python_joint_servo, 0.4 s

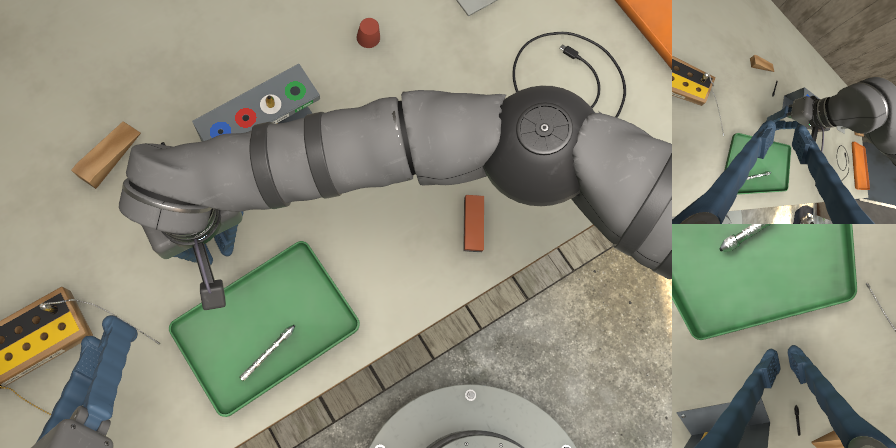R joints 83 -7 -103 47 -115 90 -137, 615 75 37, 2 -1 -100, 26 97 0, 12. L joints 93 75 -100 122 -104 34 43, 552 217 229, 56 -59 -59, -16 -77 62, 24. Camera 352 106 897, 20 -19 -96, -68 -73 0
right.servo_j([1.447, -0.115, -1.799, 0.828, -2.003, 1.577, -2.395])
right.gripper.move(0.012)
left.servo_j([1.619, 1.300, -1.749, 2.129, -1.817, 0.592, 0.757])
left.gripper.move(0.024)

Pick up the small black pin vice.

right.servo_j([1.452, -0.119, -1.812, 0.827, -2.035, 1.545, -2.352])
left.servo_j([1.618, 1.299, -1.747, 2.125, -1.807, 0.592, 0.748])
